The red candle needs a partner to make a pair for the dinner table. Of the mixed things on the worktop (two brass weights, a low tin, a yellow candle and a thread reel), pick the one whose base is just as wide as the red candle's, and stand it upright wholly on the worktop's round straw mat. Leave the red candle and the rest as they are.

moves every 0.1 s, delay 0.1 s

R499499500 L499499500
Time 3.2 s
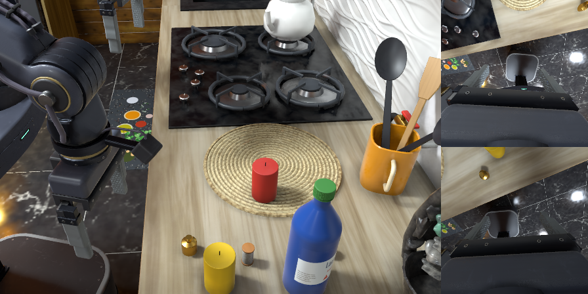C539 R459617350500600500480500402110e390521361 L454591444500600500480500402110e394513491

R501500500500499498500 L499499502
R504501500500498494500 L499499504
R508502500500496490500 L499500509
R512504500499495488475 L498500512
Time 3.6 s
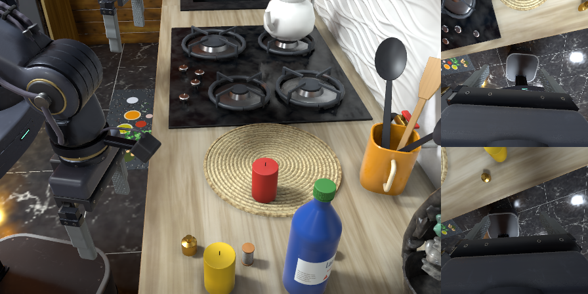C539 R461618350508600500484502401110e389520360 L454590446500600500480500402110e393513492

R517506500499495487500 L498499517
R522507500499494486500 L498499521
R524509499500493485500 L499500524
R526511500500493484500 L498500527
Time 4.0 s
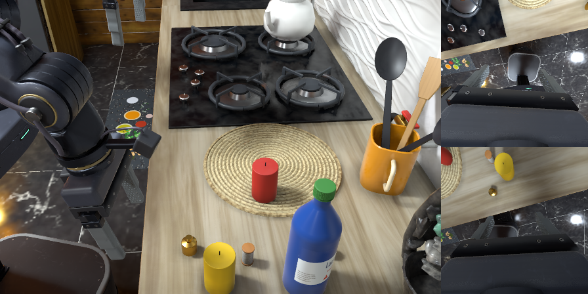C539 R470621350528596501493503400085e389521357 L453591455500600500480500402110e389513495

R527512500499493483500 L498499527
R527512500499493483500 L498499528
R525512500500494484500 L498500527
R522511500500494484500 L498499524
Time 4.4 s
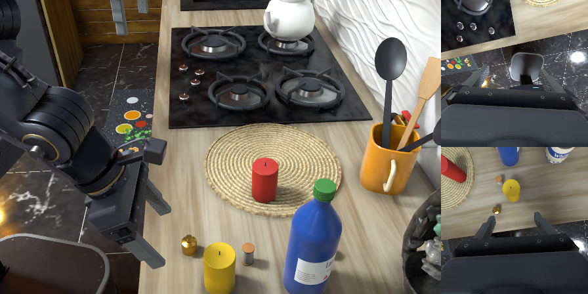C539 R482627350549587505504503400085e393525351 L453591466500600500480500402110e384513500

R518511500499494485500 L498499521
R514508500499494486500 L498499517
R510506500500495488500 L499500513
R507504500500496490500 L499499509
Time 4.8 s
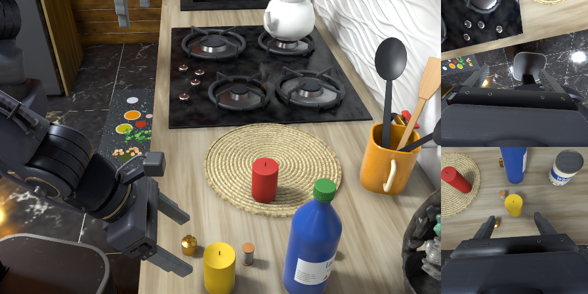C539 R489631350565575509513501401085e394532341 L452591474500600500480500402110e381513501

R504502501500497493500 L499499505
hold
hold
hold
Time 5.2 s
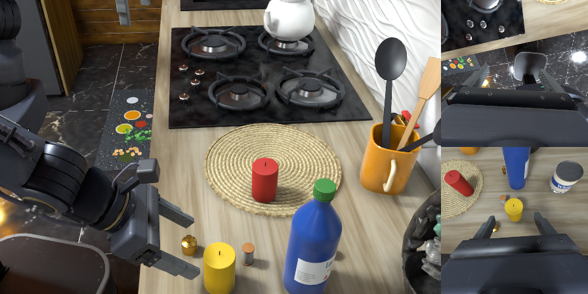C539 R490631350570571511515500401085e394535336 L452590475500600500480500402110e381513502

hold
hold
R498498500 L498499501
hold
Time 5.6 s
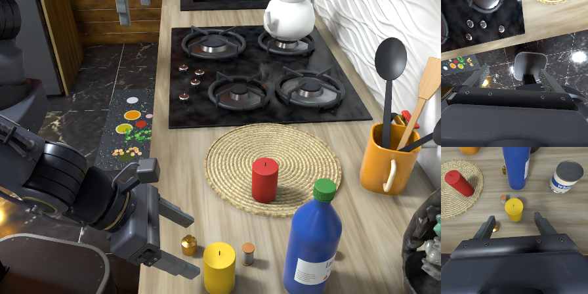C539 R490631350570571511515500401085e394535336 L452590475500600500480500402110e381513502

hold
hold
R504506501
R510513502500500499500
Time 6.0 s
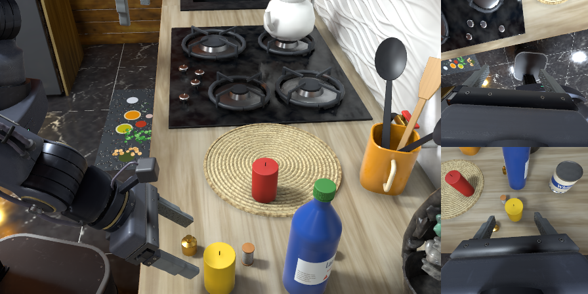C539 R491632350570571511515500401085e395535336 L452590475500600500480500402110e381513502

R519524503
R524532504
R524531504
R521527503500500500460
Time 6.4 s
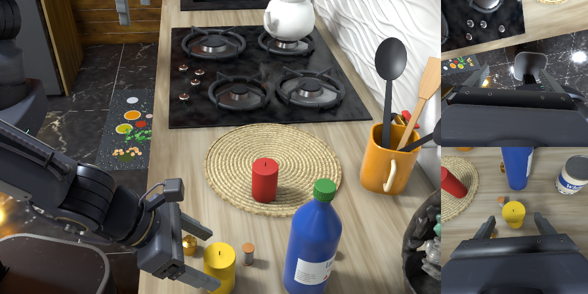C539 R500645352570571511515500401085e406546336 L452590475500600500480500402110e381513502

R515518502500500500460 L498499500
R509512502500501500460
R504505501
R500501500500500499460
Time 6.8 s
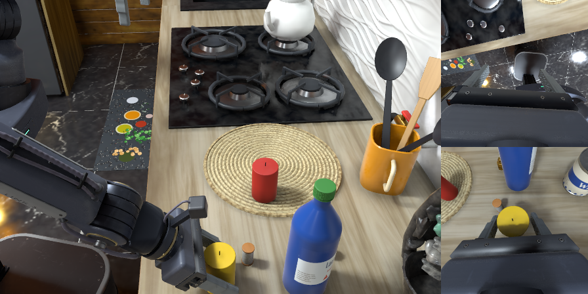C539 R505651353570571510515500401055e411552338 L452590475500600500480500402110e381513502

R499499499500500499460
R499499500500500500490
R499499500500500500490
R499499500500500500490
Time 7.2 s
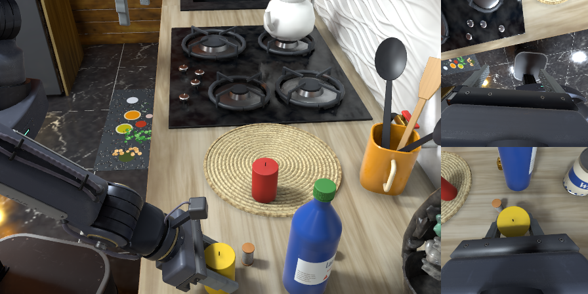C539 R505651353570570511515500401050e411552337 L452590475500600500480500402110e381513502

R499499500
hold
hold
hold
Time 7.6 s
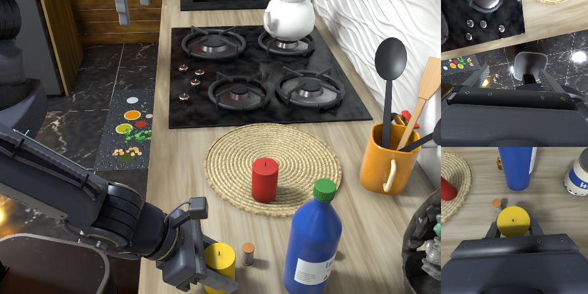C539 R505651353570571510515500401050e411552337 L452590475500600500480500402110e381513502

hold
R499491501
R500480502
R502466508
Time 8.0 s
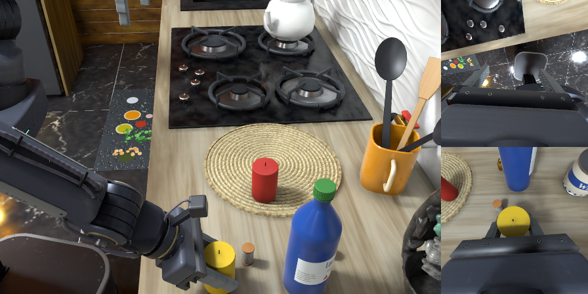C539 R505647353570570511515500401050e410550338 L452590475499600500480500402110e381513502

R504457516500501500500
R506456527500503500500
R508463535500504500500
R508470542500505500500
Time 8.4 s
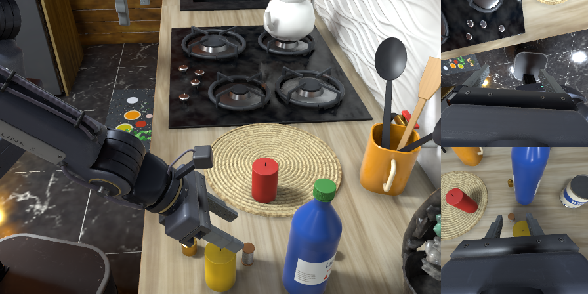C539 R508630363571570508511500401047e408537354 L452590475500600500480500402110e381513502

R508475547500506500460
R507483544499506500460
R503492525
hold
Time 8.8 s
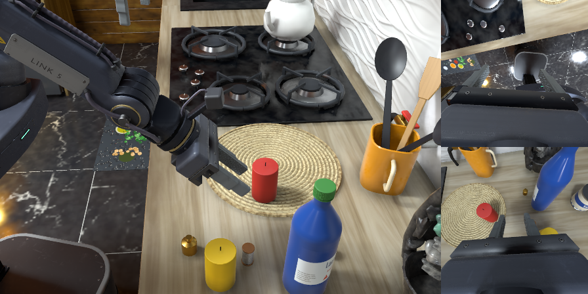C539 R511623380571571503504500400038e408532377 L452590476500600500480500402110e381513502

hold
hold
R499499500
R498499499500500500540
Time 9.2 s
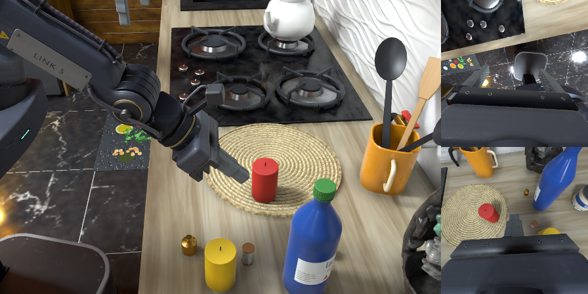C539 R511623380571571503504500400000e408532377 L452590475500600500480500402110e381513502

R495500495500499500540
R490502488500498500540
R483504478500497500540
R477506471500497500540
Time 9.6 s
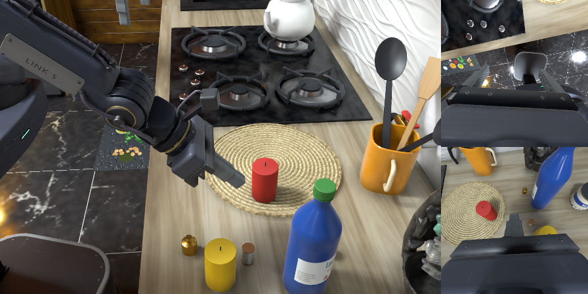C539 R507624375571571504507499400009e406531370 L452590476499600500480500402110e381513502

R473508466500497500540
R471509465501496500540
R472510466501496500540
R475510469500497500532
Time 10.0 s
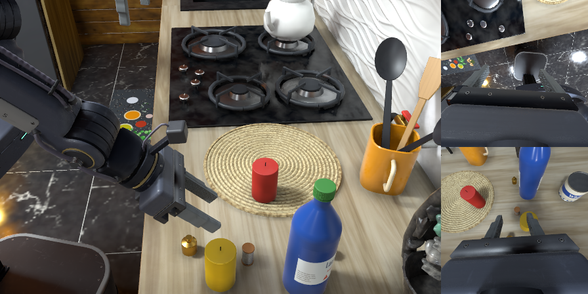C539 R495628360570571508512500401067e399531349 L452590475500600500480500402110e381513502

R482509478500497500500
R488507486500497500500
R494503493
hold
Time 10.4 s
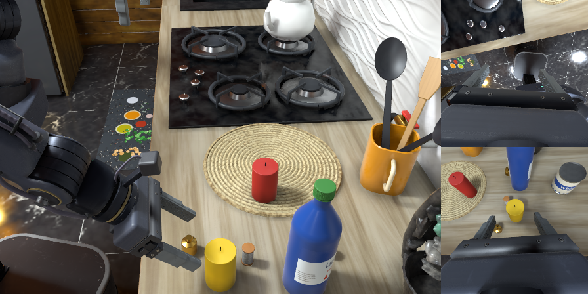C539 R490631353570571511515500401084e394534338 L452590475500600500480500402110e381513502

hold
hold
R504506500
R510514501
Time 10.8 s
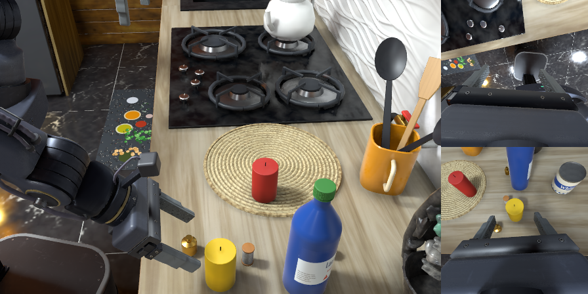C539 R491632353570571511515500401084e395535338 L452590475500600500480500402110e381513502

R519525502
R526531503
R526533504
R522527503500501500460
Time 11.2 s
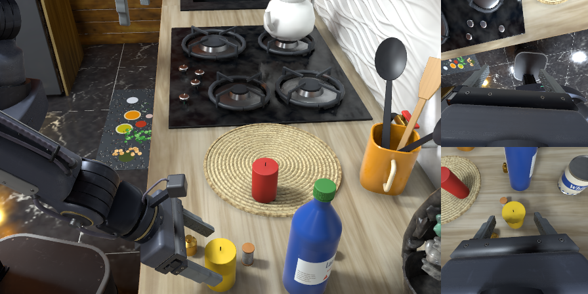C539 R501644354570571511515500401084e407546338 L452590475500600500480500402110e381513502

R515519502500501500460
R509512502500500500460
R504505501
R500501501500500500460
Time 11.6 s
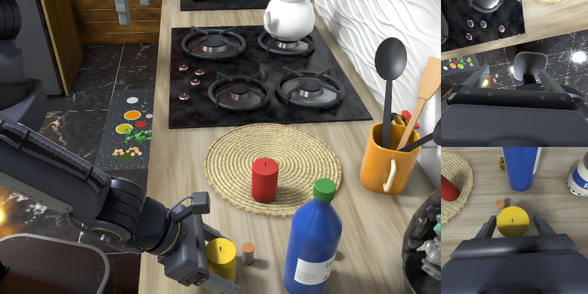C539 R506651355570571511515500401066e412552340 L452590475500600500480500402110e381513502

R499499500500500499460
R499499500500500499460
R499499500500500500490
R499499500500500500490
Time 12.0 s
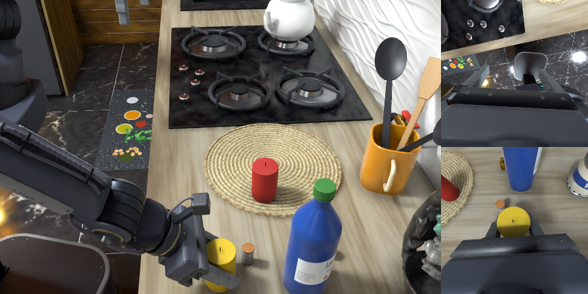C539 R506651355570571511515500401051e412552339 L452590475500600500480500402110e381513502

R499499500500500500490
hold
hold
hold
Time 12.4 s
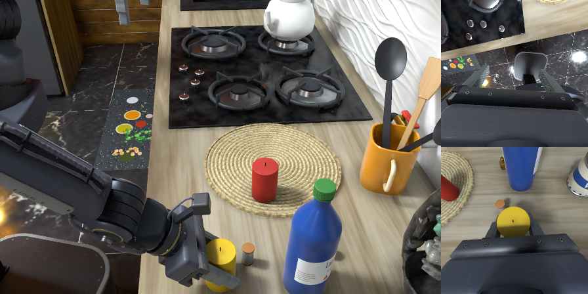C539 R506651355570571511515500401051e412552339 L452590475500600500480500402110e381513502

hold
hold
R500490501
R500480502
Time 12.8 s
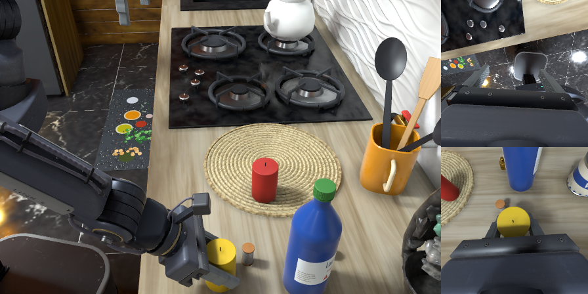C539 R506650355570571511515500401051e412551340 L452590475500600500480500402110e381513502

R500466508
R500458515500501500500
R502455527500503500500
R504460536500504500500
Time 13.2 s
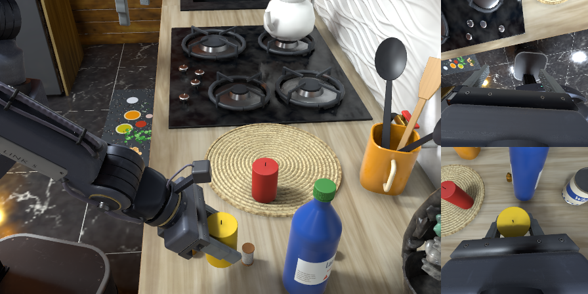C539 R506634361570571510513500401051e408539350 L452590475500600500480500402110e381513502

R505468543500506500500
R505475547500506500500
R506481550500507499500
R507485551499507499500
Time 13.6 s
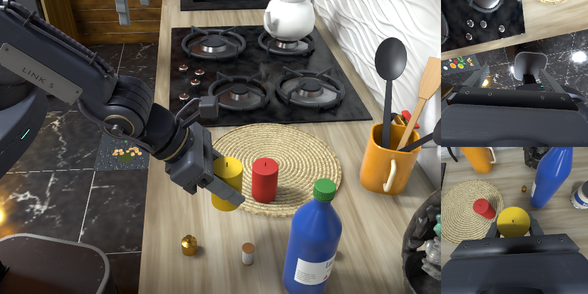C539 R509623381570571503504501400051e407532377 L452590475499600500480500402110e381513502

R510488551499507500500
R513491551500508500500
R516494550500508500500
R521496550500507499500
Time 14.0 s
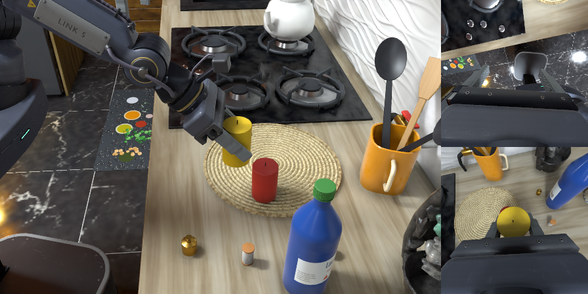C539 R514620403570571495492500400051e406538407 L452590475500600500480500402110e381513502

R526500545500506499500
R529507540500506499500
R530518534500506499500
R529528528500504499500
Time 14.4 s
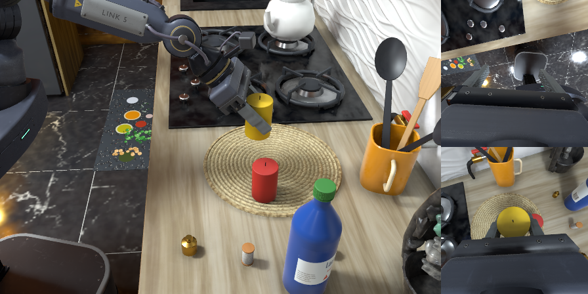C539 R527624421570571488483500402051e411558423 L452590476500600500480500402110e381513502

R522538518500502500500
R514542509501501500500
R506535503501501499500
R502521500
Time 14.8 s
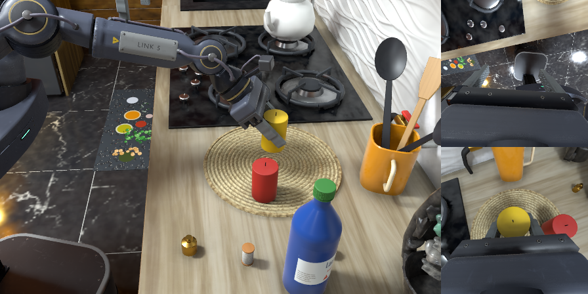C539 R534640427569571486480500402051e418578423 L452590475500600500480500402110e381513502

R499509499
R499502499
R499498499
hold
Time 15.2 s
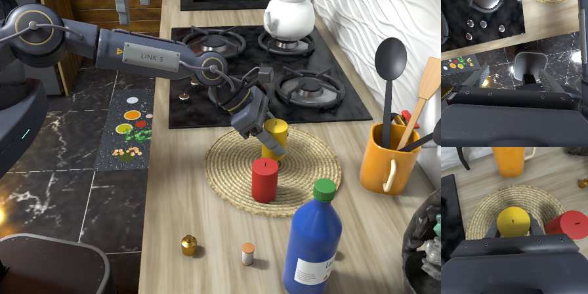C539 R534643428570570486480500402051e419580422 L452590476500600500480500402110e381513502

hold
hold
R498498498
hold
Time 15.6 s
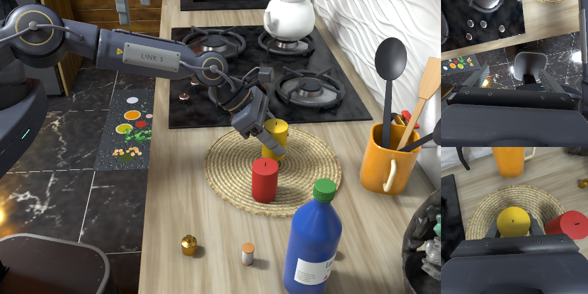C539 R534643427569571486480500402051e419580422 L452590476499600500480500402110e381513502

hold
R499498499
hold
hold
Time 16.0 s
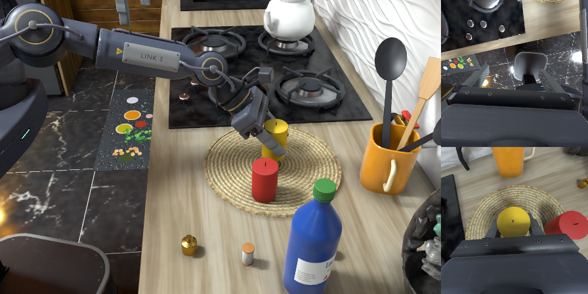C539 R534643427569571486480500402051e419579422 L452590476499600500480500402110e381513502

R498503499
R498507500500499500500
R498510500
R498510499
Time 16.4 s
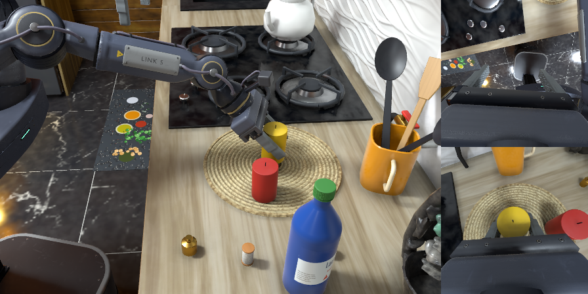C539 R534646427570571487481500402051e419581422 L452590476500600500480500402110e381513502

R498509499
R498506499
hold
hold
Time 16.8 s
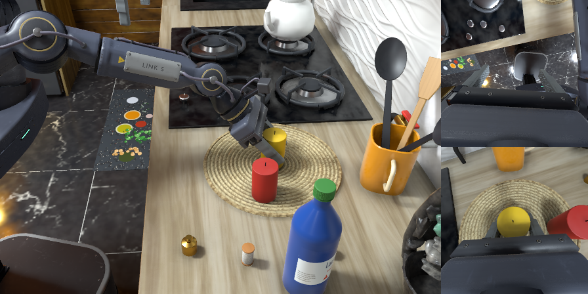C539 R534649427570571487481500402051e419583422 L452590476500600500480500402110e381513502

R499500499500500500528
hold
hold
hold
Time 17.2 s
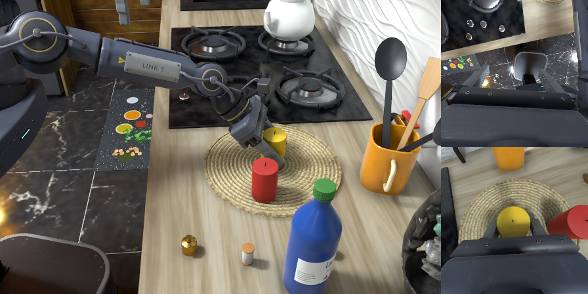C539 R534649427569571487481500402072e419583422 L452590476499600500480500402110e381513502

hold
hold
R499496499
R499490499
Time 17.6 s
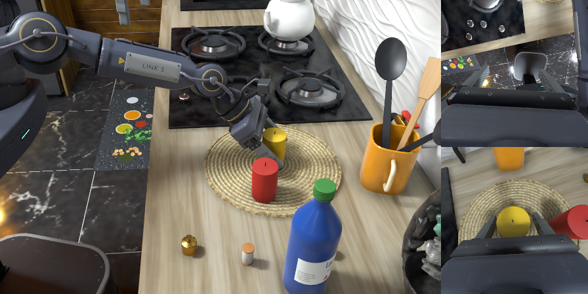C539 R534649427569571487481500402079e419583422 L452590476500600500480500402110e381513502

R499479500
R499468500
R498460499
R497455498
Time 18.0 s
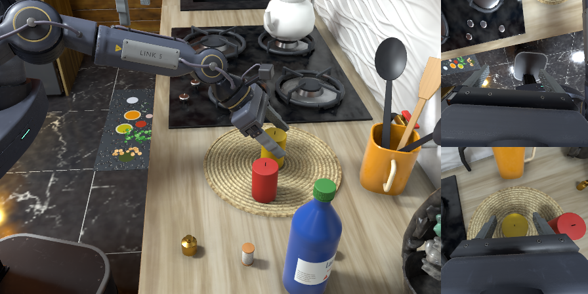C539 R534637427570571487481500402079e418575422 L452590476499600500480500402110e381513502

R491460495e491473503
R483468489
R479479487
R481487488
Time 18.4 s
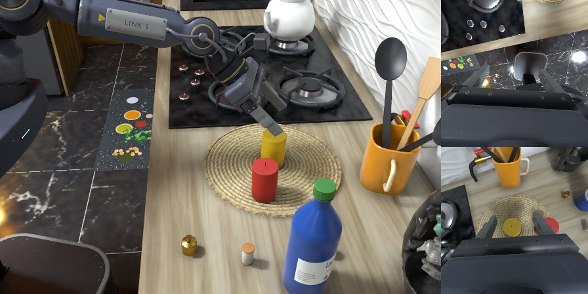C539 R528623423570570487481500402079e412561424 L452590476499600500480500402110e381513502

R488495492
hold
hold
hold
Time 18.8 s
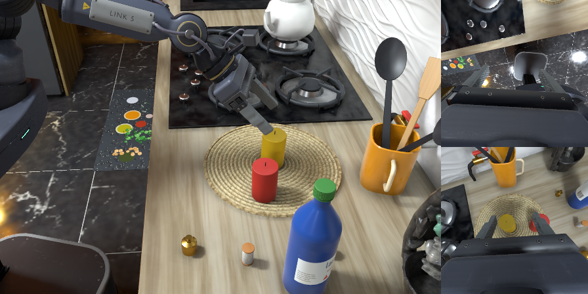C539 R525622422570571487481500402079e410557424 L452590476499600500480500402110e381513502

hold
hold
hold
hold
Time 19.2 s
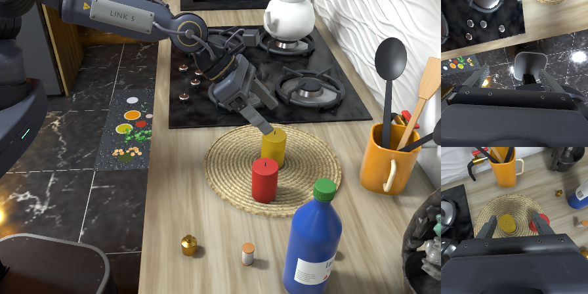C539 R525622422570571487481500402079e410557424 L452590476500600500480500402110e381513502

hold
hold
hold
hold
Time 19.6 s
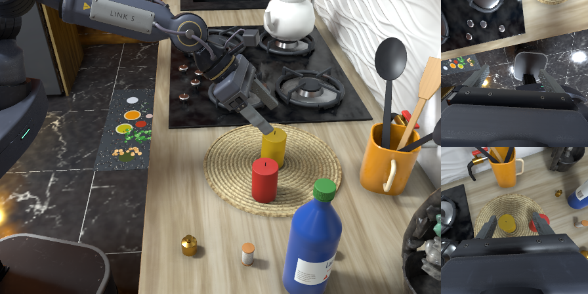C539 R526622422570571487481500402079e410557424 L452590476500600500480500402110e381513502

hold
hold
hold
hold
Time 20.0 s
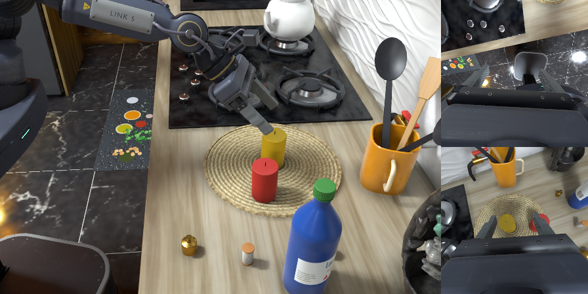C539 R526622422570571487481500402079e410557424 L452590476500600500480500402110e381513502

hold
hold
hold
hold
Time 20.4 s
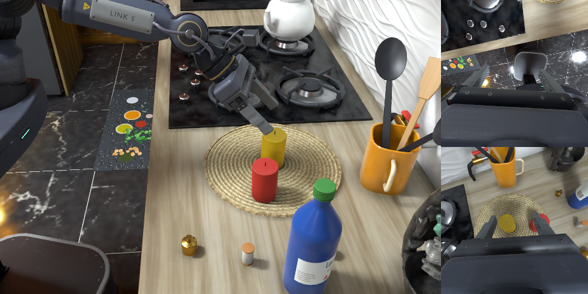C539 R526622422570571487481500402079e410557424 L452590476500600500480500402110e381513502

done
